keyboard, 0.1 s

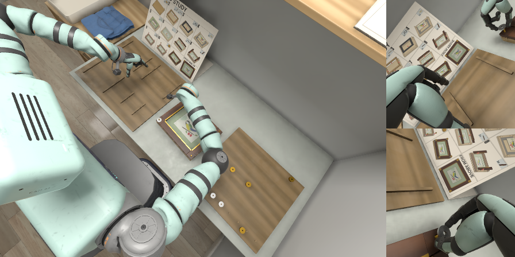R 42 807 477, 0 100 0, 24 0 97, 10, tips 13 23 105, 13 55 105, 6 36 62. L -198 712 547, 0 100 0, -80 0 -60, 60, tips 13 10 103, 13 -89 104, 5 -36 62. Base. Camera 871, 8 93 35, 100 -8 0

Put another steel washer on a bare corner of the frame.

R> d1 f1 w1 x2
